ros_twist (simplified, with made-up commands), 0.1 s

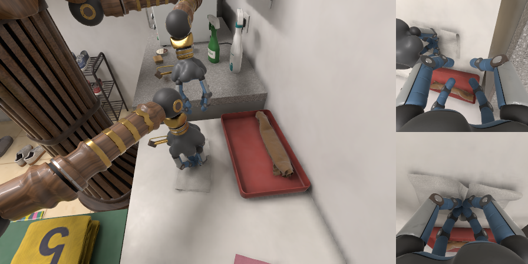R 666 -93 837, 19 5 -98, 33 94 12, 3, tips 0 -13 174, 12 2 173, 0 10 173, -8 -1 172. L 615 76 959, 24 -24 -94, -90 30 -31, 59, tips 0 40 178, 40 0 179, 0 -39 179, -39 0 179. Base. Camera 834 -444 1419, -26 62 -74, 94 33 -5

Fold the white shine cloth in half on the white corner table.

right_twist: {linear: {x: 0.000, y: 0.000, z: 0.000}, angular: {x: 0.00, y: 0.00, z: 0.00}}
right_gripper: {position: 0.000}
right_thumb: {thumb_x: 0.000, thumb_y: -0.019, thumb_z: 0.013}
right_index: {index_x: 0.030, index_y: -0.009, index_z: 0.022}
right_middle: {middle_x: 0.000, middle_y: 0.031, middle_z: 0.014}
right_ring: {ring_x: -0.020, ring_y: 0.001, ring_z: 0.013}
left_twist: {linear: {x: 0.000, y: 0.000, z: 0.000}, angular: {x: 0.00, y: 0.00, z: 0.00}}
left_gripper: {position: 0.060}
left_thumb: {thumb_x: 0.000, thumb_y: 0.000, thumb_z: 0.000}
left_index: {index_x: 0.000, index_y: 0.000, index_z: 0.000}
left_middle: {middle_x: 0.000, middle_y: 0.000, middle_z: 0.000}
left_ring: {ring_x: 0.000, ring_y: 0.000, ring_z: 0.000}
cmd_vel: {linear: {x: 0.000, y: 0.000}, angular: {z: 0.00}}
